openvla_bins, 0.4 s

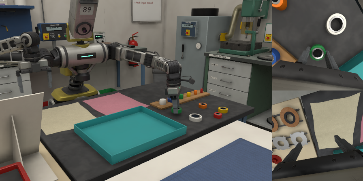R -440 -14 1074, 0 95 30, 80 -18 58, 110. L 198 91 1195, 14 96 26, -31 29 -91, 49. Base. Camera 473, 0 -95 -30

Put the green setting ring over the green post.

128 128 128 128 128 128 255 140 82 155 128 119 124 90 128 128 128
